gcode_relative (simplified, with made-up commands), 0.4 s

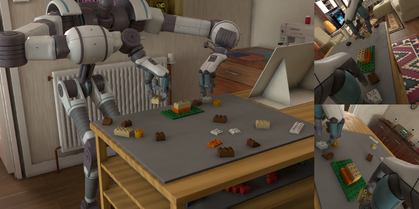R 606 -32 92, -1 0 -100, 87 48 -1, 13, tips 21 35 153, 23 80 154, 9 55 80. L 612 240 64, 0 -1 -100, -31 95 -1, 22, tips 21 -29 153, 22 -87 155, 9 -55 93. Base. Camera 1788 -887 546, -77 55 -32, 59 81 -2

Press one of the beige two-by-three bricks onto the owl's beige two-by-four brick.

T1 G91 G1 X27.8 Y52.3 Z9.4 A0.5 B0.0 C-25.2 S0.0
T2 G91 G1 X0.0 Y0.0 Z0.0 A0.0 B0.0 C0.0 S22.1
